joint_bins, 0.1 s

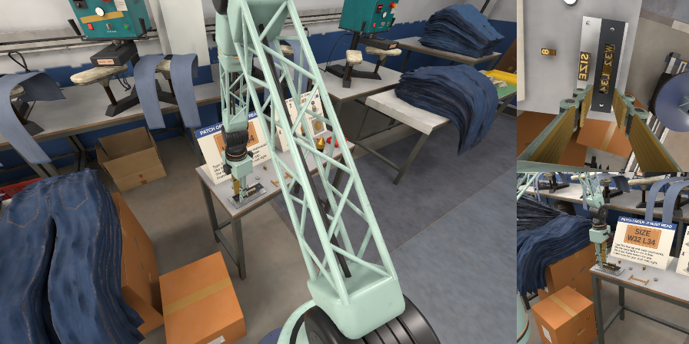R joints 6 47 118 0 15 -105, 698 -71 880, 0 0 -100, -99 -15 0, 39. Torso joints 225. Camera 53 171 1660, 65 -34 -68, -47 -88 0

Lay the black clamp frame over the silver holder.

128 129 128 128 127 128 34 128
